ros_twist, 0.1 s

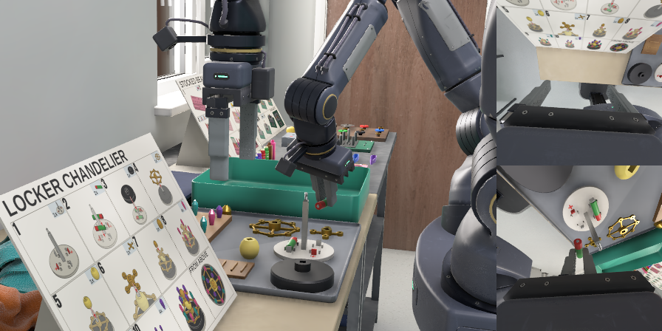R 349 -158 124, -7 -51 -86, 92 -36 14, 13. L 400 280 281, 0 0 -100, 0 -100 0, 110. Base. Camera 167 1071 461, 26 -94 -22, -96 -27 2

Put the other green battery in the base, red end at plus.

right_twist: {linear: {x: 0.031, y: -0.006, z: -0.184}, angular: {x: 0.02, y: -0.06, z: 0.88}}
right_gripper: {position: 0.000}
left_twist: {linear: {x: 0.000, y: 0.000, z: 0.000}, angular: {x: 0.00, y: 0.00, z: 0.00}}
left_gripper: {position: 0.110}
cmd_vel: {linear: {x: 0.000, y: 0.000}, angular: {z: 0.00}}
